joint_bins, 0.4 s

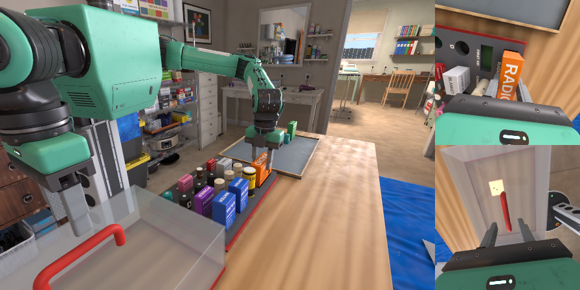R joints 85 97 -87 131 -91 88 -42, 364 -461 409, 0 1 -100, -97 25 0, 46. L joints 80 19 -97 91 80 -80 -31, 574 15 278, 0 0 -100, 97 -26 0, 36. Torso joints 667. Camera 627 -613 608, -29 87 -39, 95 31 -1

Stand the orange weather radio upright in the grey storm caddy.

128 128 128 128 128 128 128 107 127 128 128 128 127 128 130 72 128
